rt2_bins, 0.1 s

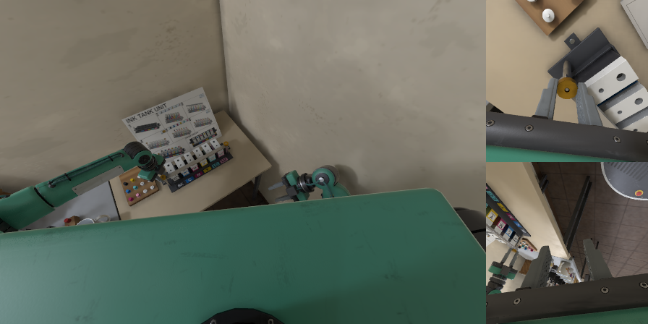R 316 -159 185, 4 67 -74, -82 -40 -41, 44. L 476 344 113, 0 0 -100, 92 -39 0, 25. Base. Head -6 61. Camera 119 -6 826, 49 -5 -87, -11 -99 0

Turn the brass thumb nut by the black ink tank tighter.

0 128 128 128 128 128 128 154 128 128 128 128 128 90 255 128 128 128 128 128
